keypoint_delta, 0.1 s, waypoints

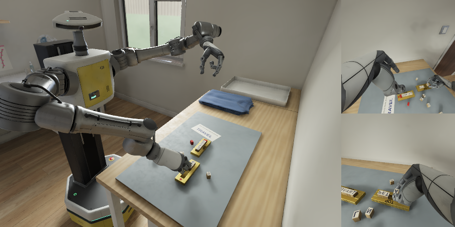R 70 552 545, 45 80 39, 79 -16 -59, 5, tips 16 35 134, 17 64 135, 7 48 68, -11 47 60. L 178 248 818, -31 81 -49, -85 0 52, 26, tips 14 -21 134, 16 -80 136, 7 -47 80, -11 -43 71. Base. Camera 622, 1 50 87, 100 -2 0

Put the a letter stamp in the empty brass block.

R510512512504499497496500503t501510497i502490497m500499501r500500500 L500500500500500501500500500t500499500i500501500m500500500r500500500 B500499500
